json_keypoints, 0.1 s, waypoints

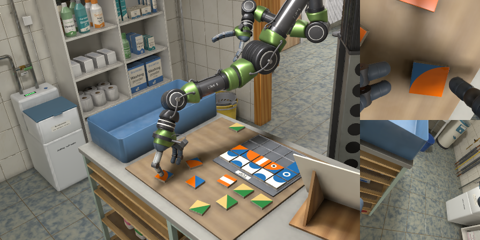R 446 -161 195, 73 46 -50, 68 -45 58, 126, tips 0 -75 146, 12 74 147, -12 74 147. L 596 609 45, 0 1 -100, 43 90 1, 62, tips 0 40 139, 12 -39 140, -12 -39 140. Base. Camera 306 1659 815, 19 -86 -48, -98 -16 -10
{"right": {"points": [358.4, -216.9, 256.0, 396.0, -128.5, 153.5, 495.8, -194.3, 237.5], "thumb": [0.0, -74.9, 145.6], "index": [11.5, 73.8, 146.7], "middle": [-11.5, 73.8, 146.7]}, "left": {"points": [596.8, 607.0, 165.5, 614.3, 645.8, 45.9, 578.6, 571.6, 45.0], "thumb": [0.0, 40.4, 138.6], "index": [11.5, -39.4, 140.0], "middle": [-11.5, -38.8, 140.4]}, "base": [0.0, 0.0, 0.000]}

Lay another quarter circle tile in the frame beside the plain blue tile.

{"right": {"points": [357.8, -217.5, 256.0, 395.5, -129.1, 153.5, 495.3, -194.9, 237.6], "thumb": [0.0, -74.8, 145.6], "index": [11.5, 73.6, 146.8], "middle": [-11.5, 73.6, 146.8]}, "left": {"points": [613.5, 609.6, 150.8, 633.9, 647.4, 31.5, 594.4, 575.8, 30.1], "thumb": [0.0, 39.7, 138.4], "index": [11.5, -39.6, 140.0], "middle": [-11.5, -38.7, 140.4]}, "base": [-0.1, 0.1, -0.001]}
